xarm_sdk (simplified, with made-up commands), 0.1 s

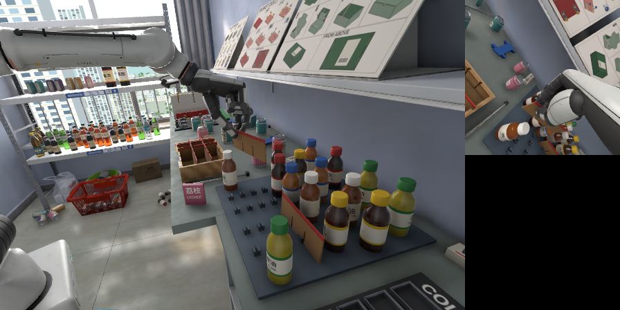R 692 -165 1025, 11 -31 -94, 98 -13 16, 0, tips 21 57 176, 33 75 178, 9 76 177, -14 60 80, -31 59 72. Base. Camera 291 -667 1219, 55 74 -39, 78 -63 -8
arm.set_servo_cartesian([691.7, -164.9, 1024.8, 170.7, 16.9, 79.7])
arm.set_gripper_position(0)
arm.move_thumb(21.3, 57.0, 175.7)
arm.move_index(33.4, 75.2, 178.0)
arm.move_middle(8.5, 75.9, 176.9)
arm.move_ring(-14.1, 59.9, 79.7)
arm.move_little(-30.9, 59.1, 72.2)
base.move(0.0, 0.0, 0.0)

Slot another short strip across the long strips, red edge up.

arm.set_servo_cartesian([687.4, -139.5, 1026.0, 170.7, 16.9, 88.7])
arm.move_thumb(23.6, 79.3, 167.1)
arm.move_index(30.6, 63.0, 173.2)
arm.move_middle(7.8, 66.7, 172.2)
arm.move_ring(-14.3, 60.2, 79.4)
arm.move_little(-30.3, 59.1, 72.2)
